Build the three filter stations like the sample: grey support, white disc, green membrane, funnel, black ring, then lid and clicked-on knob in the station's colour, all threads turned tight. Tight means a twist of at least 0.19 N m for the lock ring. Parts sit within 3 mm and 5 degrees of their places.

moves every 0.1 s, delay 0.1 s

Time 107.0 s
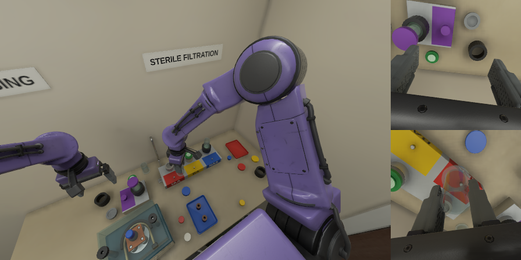C544 R483639332500600499478499402034e530521303 L412620298500600500410500457094e411519228

R522483573501519500500
R518485562501516500500
R514489548500512500500
R508493529500507500500
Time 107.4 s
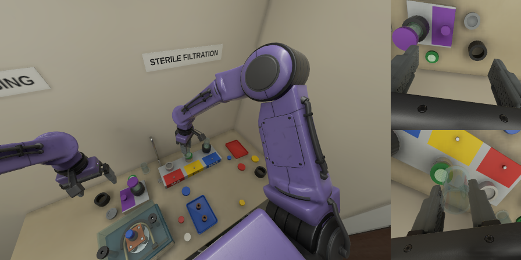C544 R489634353500600499460499408034e536524309 L412620298500600500410500457094e411519228

hold
hold
hold
hold
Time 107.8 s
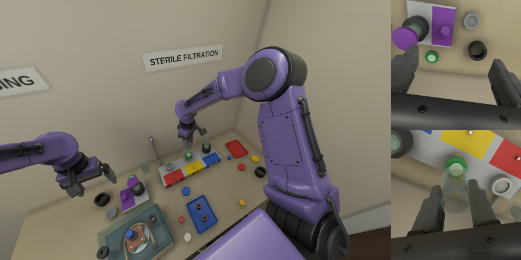C544 R491633359500600499456499410034e537526311 L412620298500600500410500457094e411519228

hold
R499511500
R499522499
R499530499
R499531499
